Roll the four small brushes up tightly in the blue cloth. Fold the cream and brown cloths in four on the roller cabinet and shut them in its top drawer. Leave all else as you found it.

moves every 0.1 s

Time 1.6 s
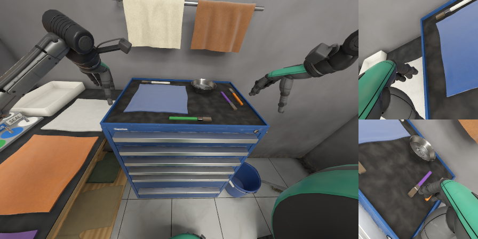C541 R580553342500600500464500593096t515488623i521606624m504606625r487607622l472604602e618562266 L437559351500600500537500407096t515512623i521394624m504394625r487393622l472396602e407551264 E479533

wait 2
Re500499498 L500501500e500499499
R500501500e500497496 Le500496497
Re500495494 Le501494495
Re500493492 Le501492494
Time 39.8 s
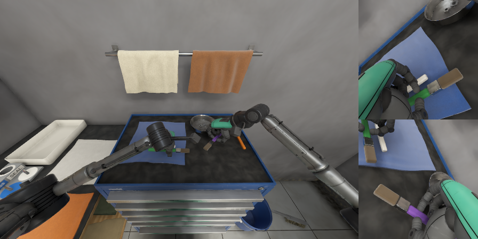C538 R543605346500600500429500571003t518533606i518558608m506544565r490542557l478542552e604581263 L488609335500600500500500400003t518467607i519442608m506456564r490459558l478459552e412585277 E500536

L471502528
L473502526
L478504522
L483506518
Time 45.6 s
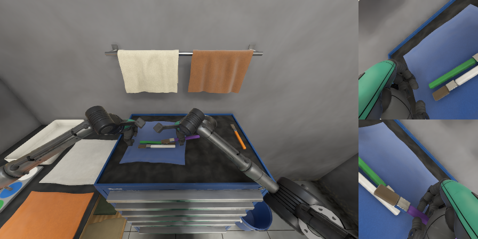C538 R500606345500600500483500599003t518533606i518558608m506544565r490542557l478542552e572591278 L447601342500600501500501400011t517472607i518434608m506456574r490460566l478461559e386571261 E500536

R460503499500509500500 L479494489
R460503499501509500500 L481495488
R461503499501509500500 L481495488
R464503500501508500500 L481495488
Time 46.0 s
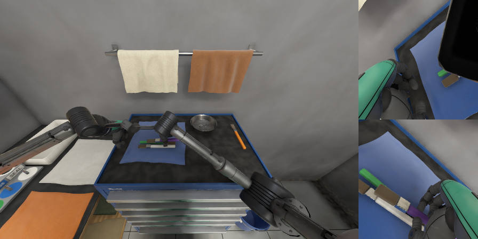C538 R483608345500600500495500600003t518533606i518558608m506544565r490542557l478542552e556590281 L439599337500600501500501400011t517472607i518434608m506456574r490460566l478461559e380564253 E500536

R468503500500507500500e470493505 L481495488
R473504499e478492505 L481495488
R478504499e487491506 L481495489
R482505499e493490508 L482495489
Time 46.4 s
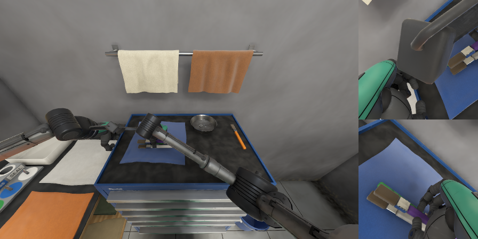C538 R473610345501600500500500600003t518533606i518558608m506544565r490542557l478542552e547587284 L432597332500600501500501400011t517472607i518434608m506456574r490460566l478461559e374554245 E500536

R485504500e495489509 L483495489
R491503500e497492506 L489497492
R496501500
hold
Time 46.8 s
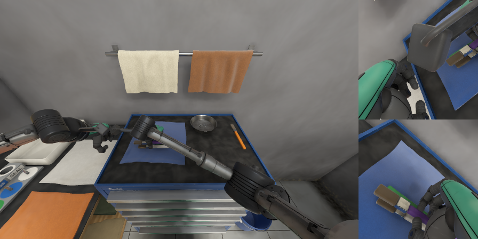C538 R469611345500600500500500600003t518533606i518558608m506544565r490542557l478542552e545584286 L428596330500600501500501400011t517472607i518434608m506456574r490460566l478461559e372546240 E500536

hold
hold
R501501500
R502502500
R504504501
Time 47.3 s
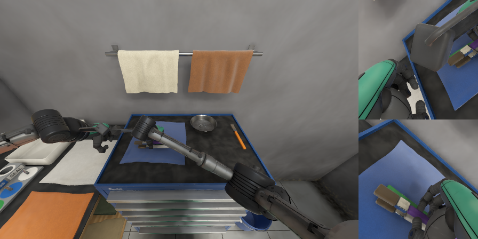C538 R470612345500600500500500600003t518533606i518558608m506544565r490542557l478542552e545585286 L428596330500600501500501400011t517472607i518434608m506456574r490460566l478461559e372546240 E500536

R504504501
R504505501 L500500500
R504505501
R504505501
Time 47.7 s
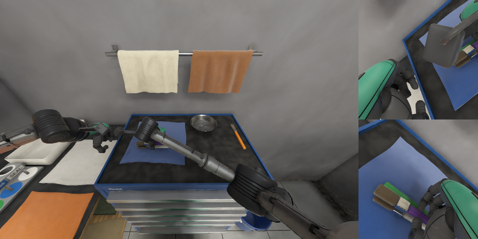C538 R472614346500600500500500600003t518533606i518558608m506544565r490542557l478542552e547585285 L428596330500600501500501400011t517472607i518434608m506456574r490460566l478461559e372546240 E500536

R503504500
R503505500
R502504500
R501504501
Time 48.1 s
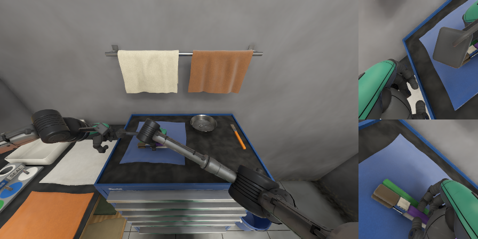C538 R473616346500600500500500600003t518533606i518558608m506544565r490542557l478542552e548586285 L428596330500600501500501400011t517472607i518434608m506456574r490460566l478461559e372546240 E500536

R500503500
R500503500
R500502500
R500502500
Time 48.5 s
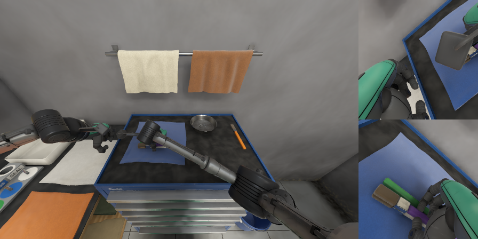C538 R473617346500600500500500600003t518533606i518558608m506544565r490542557l478542552e548587284 L428596330500600501500501400011t517472607i518434608m506456574r490460566l478461559e372546240 E500536

R500503499
R500503499
R500500500
Rt499501500
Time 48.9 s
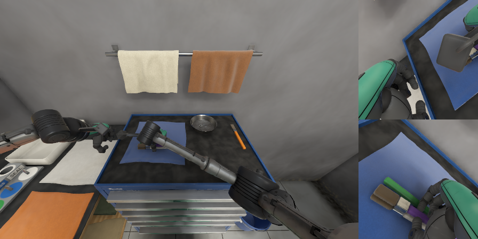C538 R473617346500600500500500600003t518533606i518558608m506544565r490542557l478542552e548587284 L428596330500600501500501400011t517472607i518434608m506456574r490460566l478461559e372546240 E500536

hold
R500500500
hold
hold
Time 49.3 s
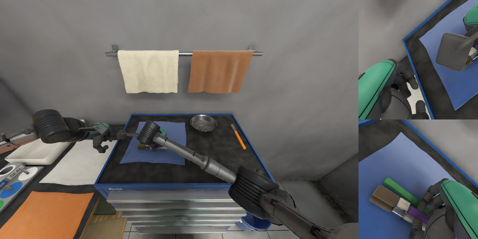C538 R473617346500600500500500600003t517533607i518558608m506544565r490542557l478542552e548587284 L428596330500600501500501400011t517472607i518434608m506456574r490460566l478461559e372546240 E500536

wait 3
Rt500501500i500498499
Rt500499500i500501500
hold
Rt500498501i500502500
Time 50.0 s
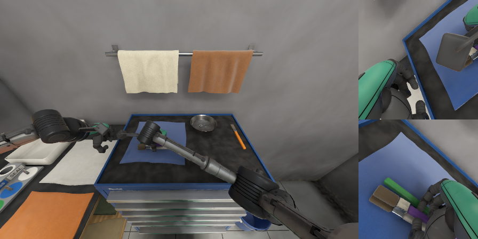C538 R473617346500600500500500600004t517532606i518559608m506544565r490542557l478542552e548587284 L428596330500600501500501400011t517472607i518434608m506456574r490460566l478461559e372546240 E500536

Rt500497501i500502500
Rt500495500i500504500
Rt500494500i499505500m500499504r500499504l500499502
Rm500500506l501497503
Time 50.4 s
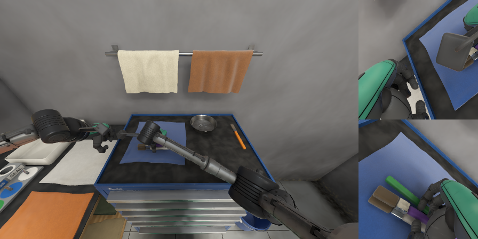C538 R473617346500600500500500600010t517528606i518563608m506544565r490542558l478541552e548587284 L428596330500600501500501400011t517472607i518434608m506456574r490460566l478461559e372546240 E500536

Rt500497500m500499507l500499503
Rm500500505r500500502
Rm500500504r500500502l500500502
hold
